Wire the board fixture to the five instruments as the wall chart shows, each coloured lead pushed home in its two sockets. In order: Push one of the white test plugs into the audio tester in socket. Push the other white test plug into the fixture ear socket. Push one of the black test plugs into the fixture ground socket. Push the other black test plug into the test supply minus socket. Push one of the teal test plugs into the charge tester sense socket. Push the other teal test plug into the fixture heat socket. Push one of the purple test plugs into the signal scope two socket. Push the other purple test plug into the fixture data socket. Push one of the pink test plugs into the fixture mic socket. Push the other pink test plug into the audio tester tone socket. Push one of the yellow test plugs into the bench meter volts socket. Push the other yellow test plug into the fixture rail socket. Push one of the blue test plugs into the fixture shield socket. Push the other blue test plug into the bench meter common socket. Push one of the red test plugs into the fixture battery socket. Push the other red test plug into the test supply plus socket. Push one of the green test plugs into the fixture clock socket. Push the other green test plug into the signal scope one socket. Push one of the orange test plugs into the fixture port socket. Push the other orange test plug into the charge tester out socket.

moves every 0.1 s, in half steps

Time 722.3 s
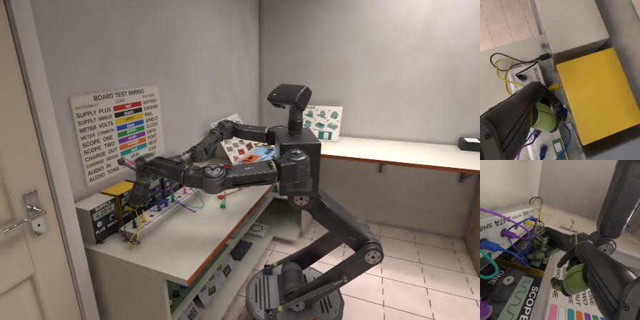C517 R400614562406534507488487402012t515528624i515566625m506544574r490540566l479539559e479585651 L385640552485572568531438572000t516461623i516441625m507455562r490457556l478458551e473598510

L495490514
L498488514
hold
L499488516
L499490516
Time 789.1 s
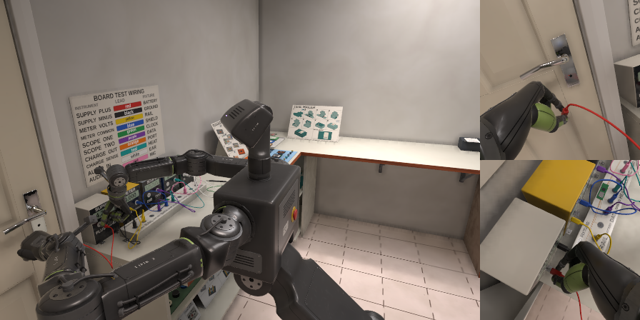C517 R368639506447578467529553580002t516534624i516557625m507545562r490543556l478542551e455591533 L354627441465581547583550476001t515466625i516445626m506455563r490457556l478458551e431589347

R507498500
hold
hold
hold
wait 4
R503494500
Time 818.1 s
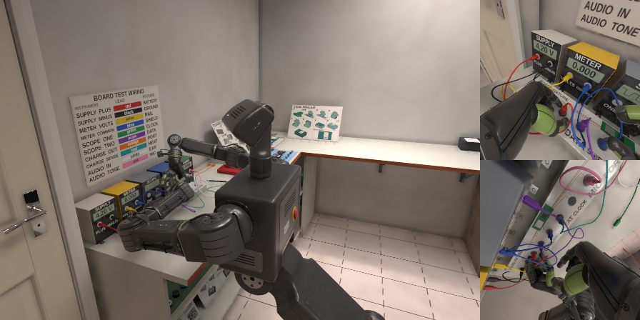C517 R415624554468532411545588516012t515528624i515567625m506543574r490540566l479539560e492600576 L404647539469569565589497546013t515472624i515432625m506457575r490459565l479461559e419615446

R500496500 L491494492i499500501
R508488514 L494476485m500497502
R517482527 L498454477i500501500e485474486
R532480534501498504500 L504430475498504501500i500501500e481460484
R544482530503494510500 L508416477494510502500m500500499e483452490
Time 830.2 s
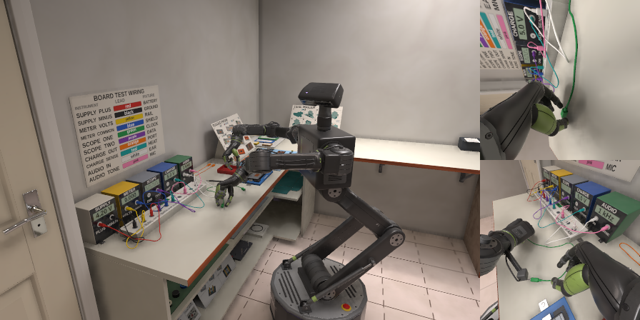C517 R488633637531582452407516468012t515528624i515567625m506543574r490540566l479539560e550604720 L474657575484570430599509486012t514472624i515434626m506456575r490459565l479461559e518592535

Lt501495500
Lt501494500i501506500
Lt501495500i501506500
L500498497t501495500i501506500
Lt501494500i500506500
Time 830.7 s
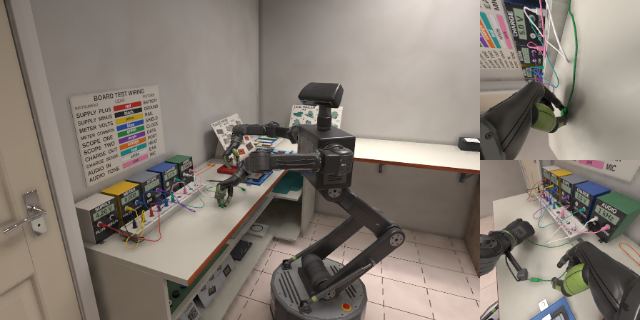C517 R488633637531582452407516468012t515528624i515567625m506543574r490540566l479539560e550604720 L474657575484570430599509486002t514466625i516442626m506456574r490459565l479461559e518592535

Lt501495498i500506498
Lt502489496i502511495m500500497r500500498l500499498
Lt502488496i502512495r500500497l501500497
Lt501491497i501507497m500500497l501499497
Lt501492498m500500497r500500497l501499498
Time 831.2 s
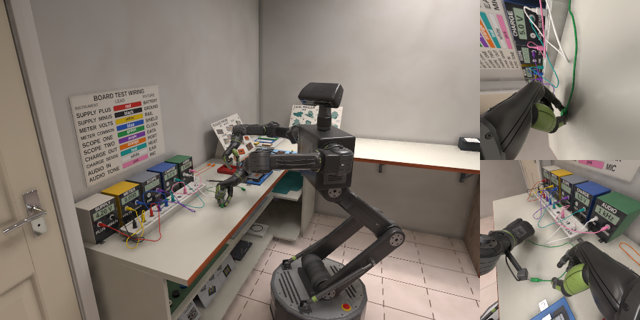C517 R488633637531582452407516468012t515528624i515567625m506543574r490540566l479539560e550604720 L474657575484570430599509486001t514466624i516444626m506456572r490459563l479461557e518592535

Lm500500497r500500497l500500498
Lm500500497l500500498
Lm500500497r499500497l500500498
hold
Lm500500497r500499498l500499498
hold
R503498498501498502500 L503490498
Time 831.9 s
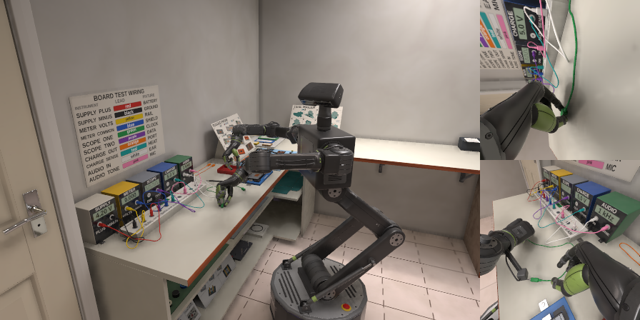C517 R488633637531582452407516468012t515528624i515567625m506543574r490540566l479539560e550604720 L474657575484570430599509486001t514466624i516443625m506456565r490459558l478459552e518592535

R505496494501496504500 L502474496501498502500m500499498r499499499
R509494488502492509500 L501452492501496502500
R513494483504486512500 L500430483500494500500
R517498475505482516500 L499418471500492500500
R520506470505478521500 L498420457502492499500e512448462
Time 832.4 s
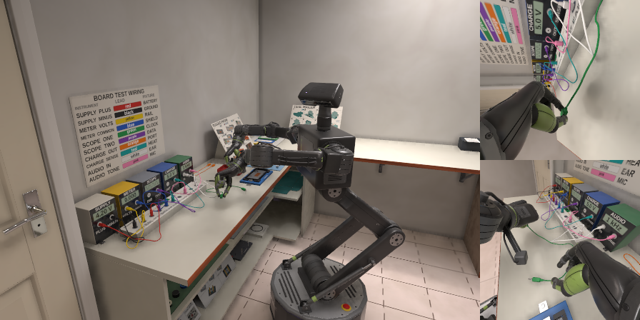C517 R490633633527587458410507457012t515528624i515567625m506543574r490540566l479539560e549604719 L474641570488570430599509492002t514466624i516443625m506455564r490458557l478459552e518585530

R522520472505476521500 L498434447502494499500
R519542476506476518500 L498452447500494500500
R513554481503480515500 L498470460
R509546488502490509500 L500484480
R505530496
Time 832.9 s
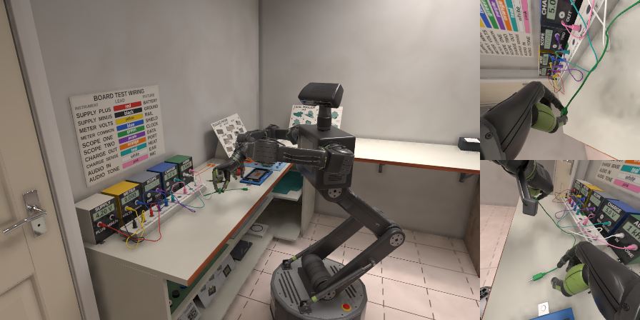C517 R493645629522591466418498443012t515528624i515567625m506543574r490540566l479539560e549608719 L473632560490570429599509495002t514466624i516443625m506455564r490458557l478459552e521577521

L502498499
R502500499500500500500
hold
hold
R502498499
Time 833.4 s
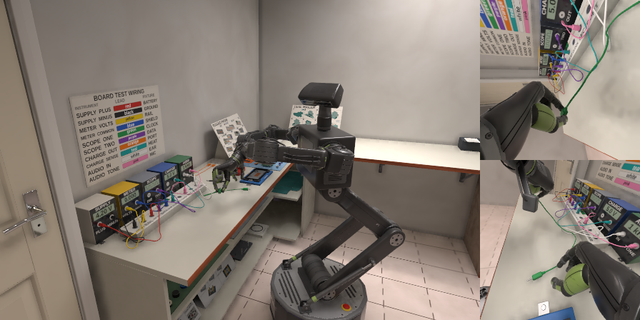C517 R494646629522591466418498443012t515528624i515567625m506543574r490540566l479539560e550608719 L473632560490570429599509495002t514466624i516443625m506455564r490458557l478459552e521577521

hold
hold
L502498499501500502500
hold
hold
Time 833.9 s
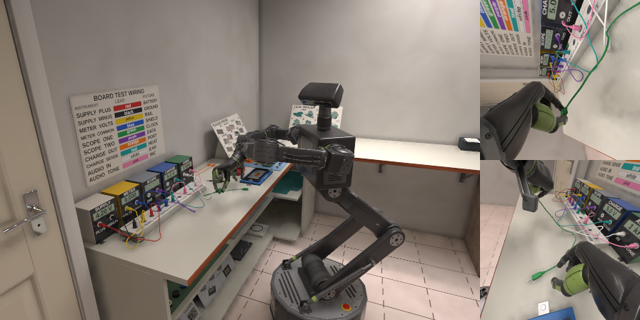C517 R494646629522591466418498443012t515528624i515567625m506543574r490540566l479539560e550608719 L473632560490570430599509495002t514466624i516443625m506455564r490458557l478459552e521578521

R504500495501490502500
R507502490502478503500
R511502485504468505500
R516502481503458508500
R519502479503454508500
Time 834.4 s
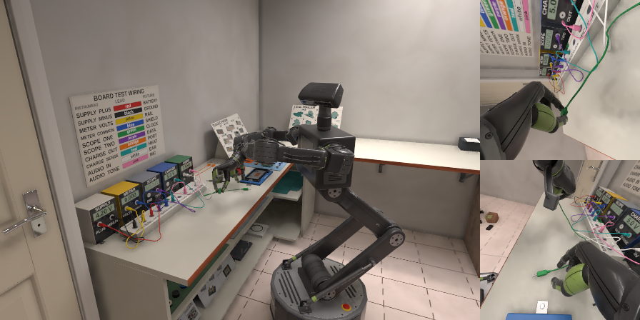C517 R496647626526593475437497422012t515528624i515567625m506543574r490540566l479539560e545611716 L473632560490570430599509495002t514466624i516443625m506455564r490458557l478459552e521578521

R519502479505454506500
R517502480505454506500
R515504479504454505500
R514508482504454505500
R514512485503458508500e469510471
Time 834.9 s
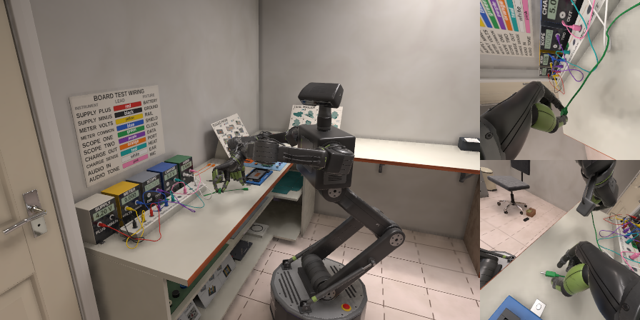C517 R500649621529595491476498403012t515528624i515567625m506543574r490540566l479539560e536616708 L473632560490570430599509495002t514466624i516443625m506455564r490458557l478459552e521578521

R510516490502474506500
R505516494501490502500
R505512496
hold
hold
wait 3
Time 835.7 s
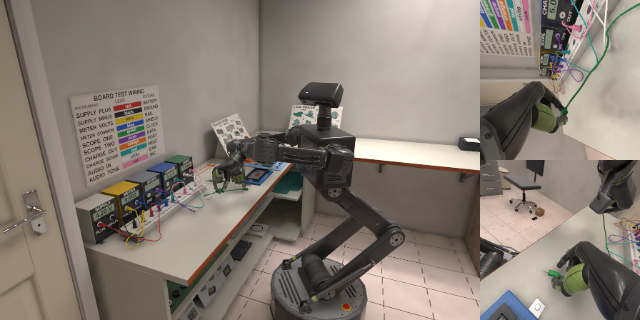C517 R501652620528596494484498401012t515528624i515567625m506543574r490540566l479539560e534618706 L473632560490570430599509495002t514466624i516443625m506455564r490458557l478459552e521577521

R503502498
R506504498
R506506498
R503508498
R502508499
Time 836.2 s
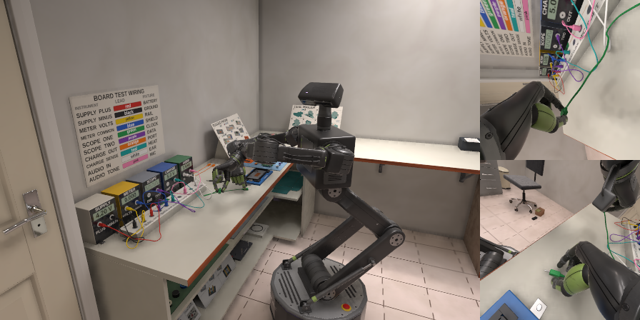C517 R501654620528596494484498401012t515528624i515567625m506543574r490540566l479539560e534618706 L473632560490570430599509495002t514466624i516443625m506455564r490458557l478459552e521577521

R502506499
R502506499
R502506499 Lt500492498
R502506499
R503508498
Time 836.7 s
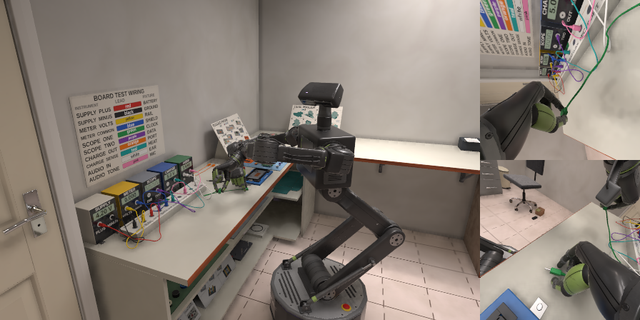C517 R501656620528596494484498401012t515528624i515567625m506543574r490540566l479539560e534619706 L473632560490570430599509495002t514466624i516443625m506455564r490458557l478459552e521577521

R503498498
hold
Rt500499501
R502498499
hold
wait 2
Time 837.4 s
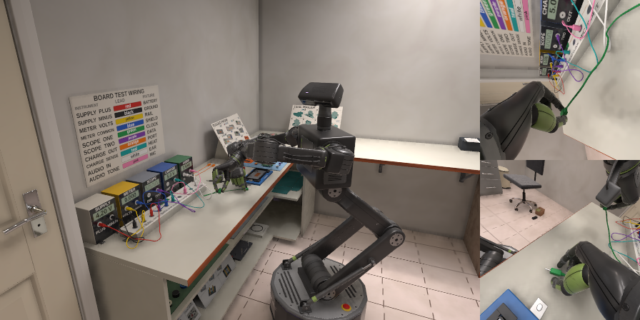C517 R501656620528596494484498401012t515528625i515567625m506543574r490540566l479539560e534619706 L473632560490570430599509495002t513466625i516443625m506455564r490458557l478459552e521577521

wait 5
Rt500505500i500496500
hold
Rt500506500i500496500
Rt499506499i500495500
Rt499506499i500495500
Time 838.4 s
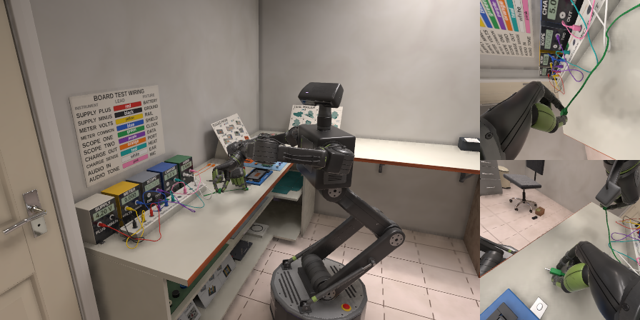C517 R501656620528596494484498401003t515534625i516561626m506543574r490540566l479539560e534619706 L473632560490570430599509495002t513466625i516443625m506455564r490458557l478459552e521577521

Rt499506500i500495500
Rt500501500i500499500
Rt500506498i501493498m500500499r500500499l500500499
Rt501512495i502487495m500500497r500500497l500500497 Lt502491497i501507498
Rt502516494i503484494l501500497
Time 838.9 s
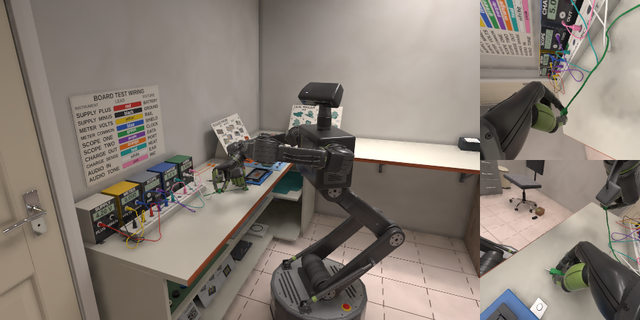C517 R501656620528596494484498401000t515536624i516558625m506544572r490540564l479539558e534619706 L473632560490570430599509495002t514465624i516443626m506455564r490458557l478459552e521577521

Rt501513495i502488495m500500497r500500497
Rt500509497i501492497m500500497r500500497l501501497
Rt500507498i501493498m500500497
Rm500500497r500500497
Rm500500497r500500497l500500498
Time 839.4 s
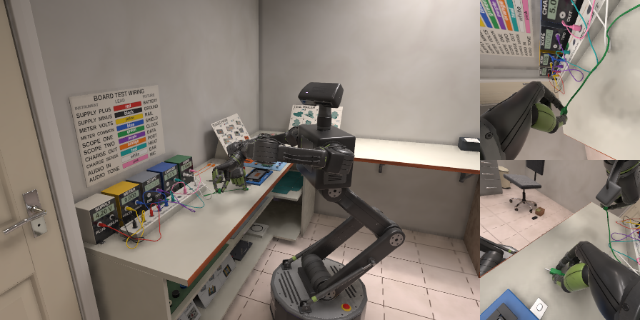C517 R501656620528596494484498401000t515536624i516559625m506544568r490540560l479540555e534619706 L473632560490570430599509495001t514465624i516442626m506455564r490458557l478459552e521577521

Rm500500497l500500498
hold
R504486499t501509497i501491497m500501497r500501498l500501499 L503490498i502510497r500499499l500499499
R508464501l500501499 L508476494m500500499
R511438505m500501498l500501499 L511456492
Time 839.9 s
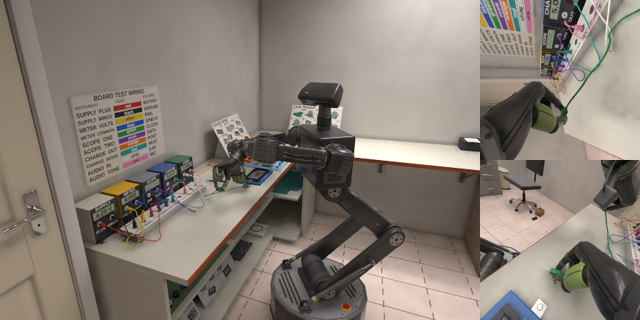C517 R502651621528596494484498401001t515536624i516559625m506545564r490541557l479541552e534618707 L474628560490570430599509495001t514465624i516443626m506455563r490457557l478458551e522576520

R512412509r500501499l500501499 L514436492t501491497
R507398512 L515426494503498500500e518450491
R502396516t501510497i502490497r500501499 L513424498510496503500e524438495
R496404518498508501500t501512496i502488496r499501499 L510426503521492505500e526442491
R487410519497522502500t501510497i502490497m500500499l500500499 L505428506530486508500e528442492
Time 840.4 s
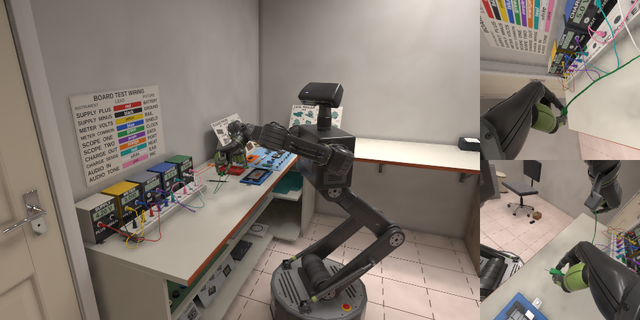C517 R503627625527596492481497402000t515536624i516558625m506545563r490542556l478542551e533609708 L476611559491576435599512499001t514465624i517443626m507455563r490457556l478458551e527563517

R479420523496534505500t501509497i501491497r499501499 L501434512537482510500e529444496
R473430525493538508500 L499440516537480510500e522462496
R467438526490538507500 L496446518537480510500e512482496
R462446526489538505500r500501500 L493452520537480510500
R457454526489538505500 L489456523537478510500
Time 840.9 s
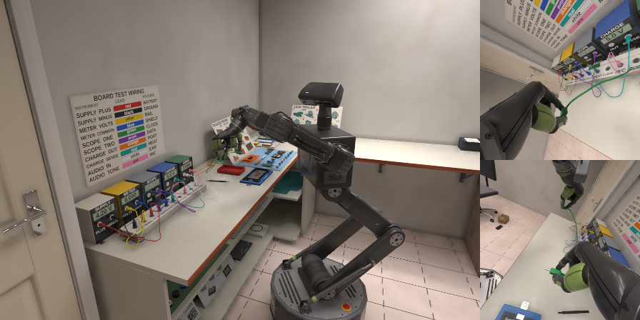C517 R493608632515596476447487416001t515536624i516559625m506545562r490543556l478542551e539601714 L475595566492594467595517525001t514465624i517443626m507455563r490457556l478458551e532554516

R455460526486538505500 L491460524535478511500
R453466527486540505500 L490466527534478512500
R451472528485540503500 L488470528534478512500
R450476527482538503500 L487472529535476514500
R453482524481538501500 L488476528533474515500
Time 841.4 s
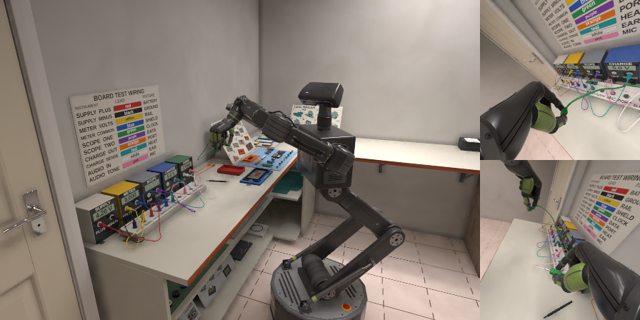C517 R478600639500591458421474444001t515536624i516559625m506545562r490543556l478542550e545599718 L471587576484599497585515551001t514465624i517443626m507455563r490457556l478458551e531554518

R463486520484532502500 L492482523527478513500
R475490513488522501500t502511497i502489497 L496486515517486510500t503491498r500500499
R488494507493514500500t501509497i501491497 L498492507509492506500
R497496500
L502498499501500502500
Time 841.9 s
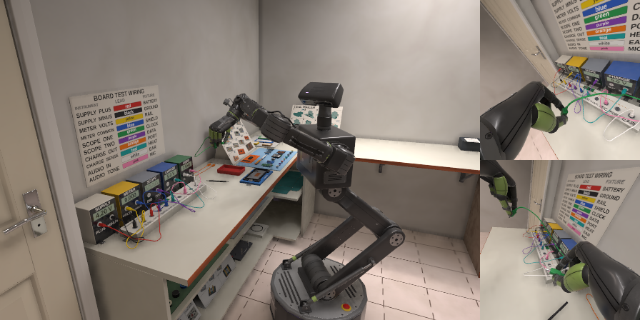C517 R473598642493587452414470459001t515536624i516558625m506545562r490543556l478542550e548599719 L469585579478597507579513560002t515465624i517443626m507455563r490457556l478458551e530555521

L503498498
hold
hold
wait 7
B501501499
B504506495
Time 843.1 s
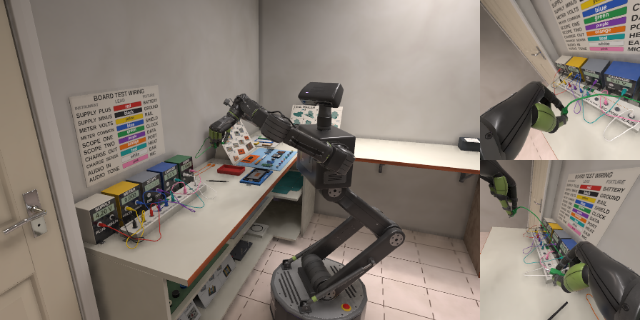C517 R473598642493587452414470459001t515536624i516558625m506545562r490543556l478542550e548599719 L469585580478597507579514560002t515465624i517443626m507455563r490457556l478458551e530555520

B509514488
B516524480
B523533473
L497500492502500499500 B528541467
B532546462
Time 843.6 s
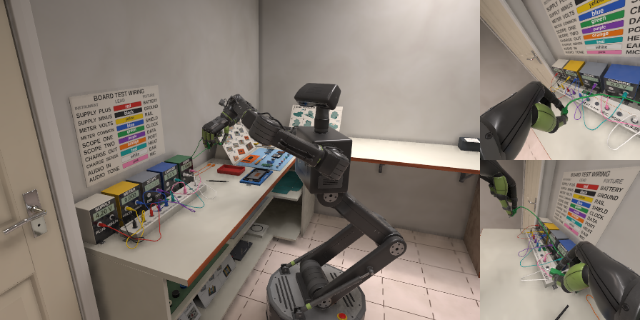C517 R470598637489587453411470466001t515536624i516558625m506545562r490543556l478542550e550599707 L460585575479597509583513554002t515465624i517443626m507455563r490457556l478458551e516555510

L500500500 B535550458
B536552456
B537553456
B536551457
B534548460
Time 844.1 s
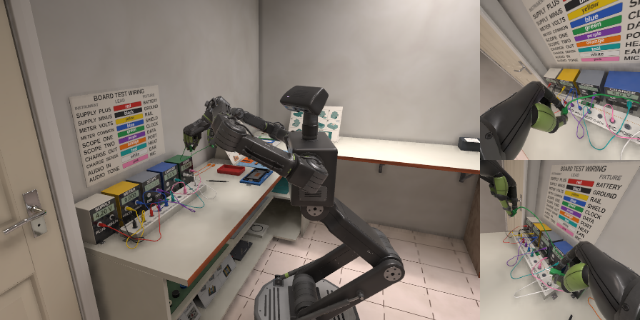C517 R461598627481587455406470482001t516536624i516558625m506545562r490543556l478542550e552599684 L441585568481597512591513539002t515465624i517443626m507455563r490457556l478458551e486555496

B530543464
B526537469
B520529475
B514520483
B507511491
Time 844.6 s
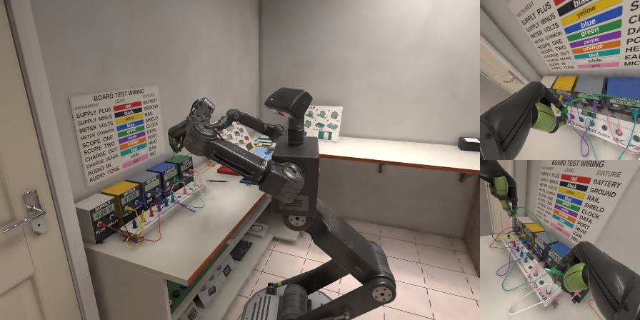C517 R454598622477587458405471492001t516536624i516558625m506545562r490543556l478542550e552599669 L428585565482597515595513529002t515465624i517443626m507455563r490457556l478458551e465555489

hold
hold
hold
hold
hold
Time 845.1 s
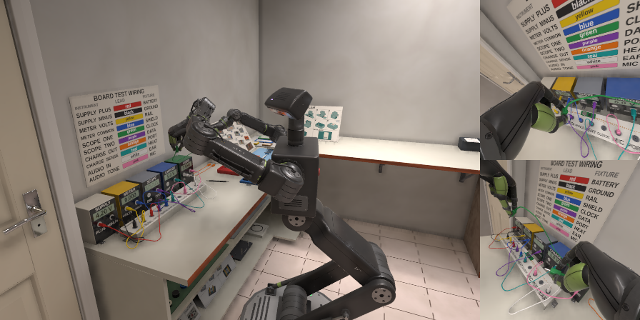C517 R455598623476587457405470492001t516536624i516558625m506545562r490543556l478542550e552599668 L429585566482597514595513528002t515465624i517443626m507455563r490457556l478458551e465555489

hold
hold
hold
hold
L500498497
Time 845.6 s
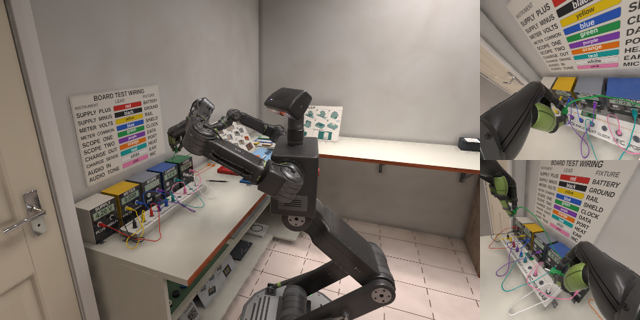C517 R454598623476587457405470492001t516536624i516558625m506545562r490543556l478542550e551599668 L428585566482597514595513528002t515465624i517443626m507455563r490457556l478458551e465555489

hold
hold
Lt501491497
hold
R500500500498502501500 L502504499503498500500
R496508505494510502500 L502518503511492502500
